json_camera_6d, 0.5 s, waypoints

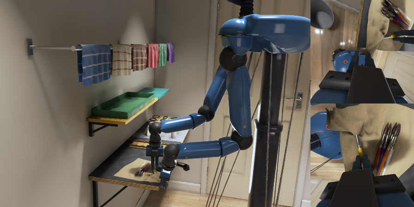R -3 356 1538, -2 98 19, -100 -3 4, 10. L 41 387 1383, -15 76 63, 25 -59 77, 22. Base. Camera 1468, 2 -98 -22
{"right": {"position": [-0.003, 0.356, 1.538], "rotation": [-0.048, 0.186, -0.981, -0.999, -0.026, 0.044], "gripper": 0.010}, "left": {"position": [0.041, 0.387, 1.383], "rotation": [-0.955, -0.278, 0.101, 0.252, -0.588, 0.768], "gripper": 0.022}, "base": [0.000, 0.000, 0.000]}

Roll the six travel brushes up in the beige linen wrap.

{"right": {"position": [0.000, 0.355, 1.536], "rotation": [-0.094, 0.193, -0.977, -0.995, -0.039, 0.088], "gripper": 0.000}, "left": {"position": [0.043, 0.379, 1.374], "rotation": [-0.955, -0.278, 0.101, 0.253, -0.588, 0.768], "gripper": 0.022}, "base": [0.000, 0.000, 0.000]}
